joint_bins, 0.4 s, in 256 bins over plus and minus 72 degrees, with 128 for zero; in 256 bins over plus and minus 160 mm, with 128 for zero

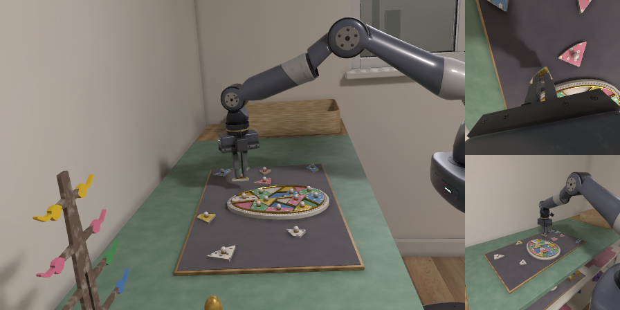R joints 11 70 40 0 70 61, 688 -118 61, 0 0 -100, -95 -32 0, 11. Torso joints 478. Base. Camera 582 1128 484, 10 -95 -28, -99 -8 -8

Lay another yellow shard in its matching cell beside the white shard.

117 121 143 128 120 145 0 128 128 128 128
